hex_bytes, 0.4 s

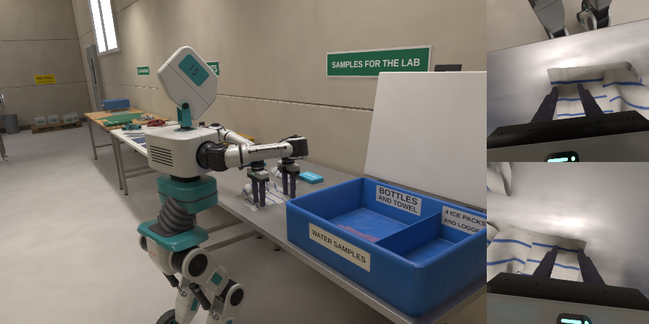R 187 669 1660, 0 100 0, 48 0 -88, 51. L 32 669 1579, 0 100 0, -48 0 87, 50. Base. Camera 687, -2 28 96, 100 7 0

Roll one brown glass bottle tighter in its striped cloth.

8038018457FE8027E5A0D7FF7FF8458008008009B9800800800
